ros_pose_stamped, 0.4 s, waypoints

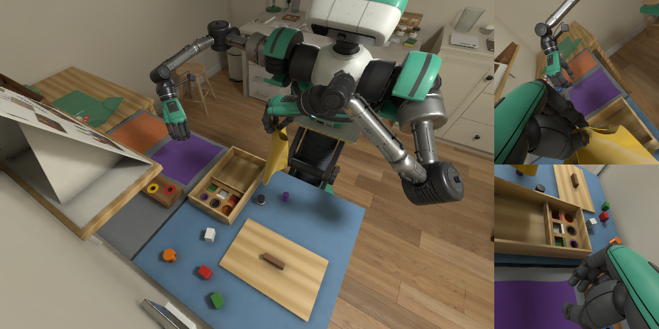R 378 -439 949, 0 -1 -100, 56 83 -1, 21, tips 15 29 125, 21 65 126, 4 65 125, -13 65 122, -28 67 110. L 326 -83 1100, -2 -21 -98, 6 98 -21, 0, tips 15 -36 125, 22 -50 125, 4 -48 126, -13 -47 122, -28 -49 109. Base. Camera 794 120 1534, -53 -35 -77, -52 85 -3
right_pose: {position: {x: 0.3784, y: -0.4392, z: 0.9491}, orientation: {x: 0.292, y: 0.956, z: -0.007, w: 0.002}}
right_gripper: {position: 0.0214}
right_thumb: {thumb_x: 0.0148, thumb_y: 0.0287, thumb_z: 0.1246}
right_index: {index_x: 0.0209, index_y: 0.0653, index_z: 0.1259}
right_middle: {middle_x: 0.0039, middle_y: 0.0650, middle_z: 0.1252}
right_ring: {ring_x: -0.0126, ring_y: 0.0653, ring_z: 0.1219}
right_little: {little_x: -0.0278, little_y: 0.0675, little_z: 0.1096}
left_pose: {position: {x: 0.3265, y: -0.0825, z: 1.1005}, orientation: {x: -0.029, y: -0.994, z: 0.104, w: 0.005}}
left_gripper: {position: 0.0000}
left_thumb: {thumb_x: 0.0151, thumb_y: -0.0362, thumb_z: 0.1251}
left_index: {index_x: 0.0219, index_y: -0.0496, index_z: 0.1253}
left_middle: {middle_x: 0.0038, middle_y: -0.0480, middle_z: 0.1261}
left_ring: {ring_x: -0.0128, ring_y: -0.0472, ring_z: 0.1216}
left_little: {little_x: -0.0277, little_y: -0.0491, little_z: 0.1087}
base: {forward: 0.0000, left: 0.0000, turn_left: 0.000}

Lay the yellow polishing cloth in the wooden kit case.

right_pose: {position: {x: 0.3786, y: -0.4391, z: 0.9489}, orientation: {x: 0.292, y: 0.956, z: -0.007, w: 0.002}}
right_gripper: {position: 0.0213}
right_thumb: {thumb_x: 0.0149, thumb_y: 0.0281, thumb_z: 0.1245}
right_index: {index_x: 0.0210, index_y: 0.0652, index_z: 0.1259}
right_middle: {middle_x: 0.0039, middle_y: 0.0646, middle_z: 0.1254}
right_ring: {ring_x: -0.0126, ring_y: 0.0646, ring_z: 0.1219}
right_little: {little_x: -0.0278, little_y: 0.0676, little_z: 0.1096}
left_pose: {position: {x: 0.3311, y: -0.1621, z: 1.0895}, orientation: {x: -0.008, y: -0.996, z: 0.094, w: 0.001}}
left_thumb: {thumb_x: 0.0157, thumb_y: -0.0486, thumb_z: 0.1216}
left_index: {index_x: 0.0206, index_y: -0.0422, index_z: 0.1223}
left_middle: {middle_x: 0.0038, middle_y: -0.0439, middle_z: 0.1237}
left_ring: {ring_x: -0.0128, ring_y: -0.0477, ring_z: 0.1216}
base: {forward: 0.0003, left: 0.0000, turn_left: 0.000}
